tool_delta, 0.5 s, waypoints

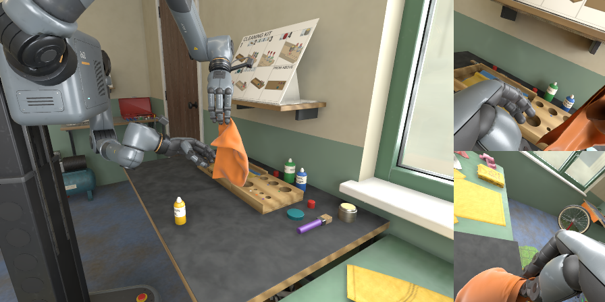R -7 111 684, 0 100 0, -7 0 -100, 0, tips 15 40 124, 24 51 125, 6 50 126, -13 48 121. L -65 254 737, 79 56 -24, -29 0 -96, 50, tips 17 -13 124, 27 -80 125, 6 -80 124, -16 -80 121. Camera 417, 0 29 96, 100 1 0

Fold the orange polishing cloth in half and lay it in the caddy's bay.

R500500500500500500500t508541476i498473486m500485491r500500500 L505499528500500500501t500500500i500500500m500500500r500500500
